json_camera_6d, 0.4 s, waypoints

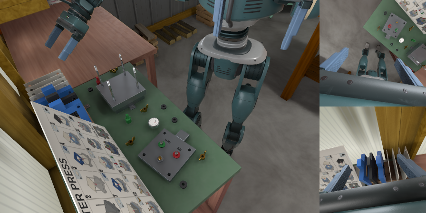R -333 -182 678, -56 82 4, -66 -48 58, 110. L 165 -132 385, 7 65 75, -89 -31 35, 110. Camera 1533, -7 -65 -75
{"right": {"position": [-0.333, -0.182, 0.678], "rotation": [-0.497, -0.297, -0.815, -0.659, -0.482, 0.577], "gripper": 0.110}, "left": {"position": [0.165, -0.132, 0.385], "rotation": [-0.460, 0.693, -0.556, -0.885, -0.307, 0.349], "gripper": 0.110}}

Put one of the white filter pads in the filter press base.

{"right": {"position": [-0.307, -0.163, 0.729], "rotation": [-0.628, -0.130, -0.768, -0.580, -0.580, 0.572], "gripper": 0.110}, "left": {"position": [0.165, -0.132, 0.386], "rotation": [-0.459, 0.693, -0.556, -0.885, -0.307, 0.349], "gripper": 0.110}}
